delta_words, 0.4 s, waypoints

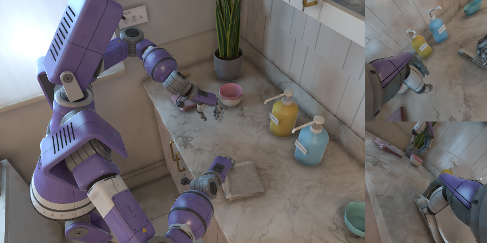R 60 952 680, 20 91 36, 45 -41 80, 29, tips 15 25 125, 21 69 126, 4 69 126, -13 69 122. L 32 858 884, 9 100 1, -99 9 -11, 29, tips 15 -25 124, 21 -69 125, 4 -69 125, -12 -69 122. Camera 983, -7 70 71, 100 9 0

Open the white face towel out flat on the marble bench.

R right 3 away 1 open 1t500500500 L right 0 close 1t500500500i500501500m500500500r500500500
